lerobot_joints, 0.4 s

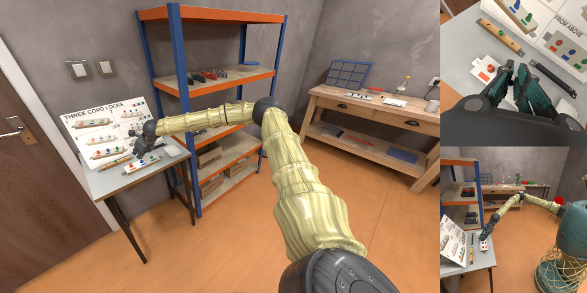R joints 102 42 70 94 -103 -40 32, 934 -140 79, 57 31 -76, 48 -88 0, 11. Torso joints 538. Camera 120 -54 605, 65 -50 -57, -61 -79 0
{"j1.pos": 101.8, "j2.pos": 42.3, "j3.pos": 69.6, "j4.pos": 94.4, "j5.pos": -102.8, "j6.pos": -40.5, "j7.pos": 32.3, "grip.pos": 10, "t1.pos": 538.5}

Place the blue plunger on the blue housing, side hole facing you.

{"j1.pos": 101.7, "j2.pos": 42.2, "j3.pos": 69.6, "j4.pos": 94.2, "j5.pos": -102.4, "j6.pos": -40.2, "j7.pos": 31.6, "grip.pos": 1, "t1.pos": 538.4}
